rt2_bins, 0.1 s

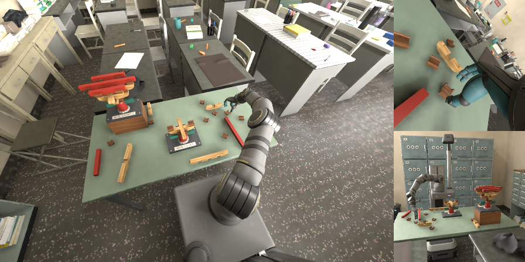R 604 -274 61, 0 0 -100, 98 21 0, 48, tips 13 9 104, 18 70 106, 3 70 106. Base. Head -17 55. Camera 9 136 767, 55 -17 -82, -30 -96 0

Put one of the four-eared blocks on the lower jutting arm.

0 128 128 128 128 128 128 103 128 128 128 128 128 128 128 128 128 128 128 128 128 128
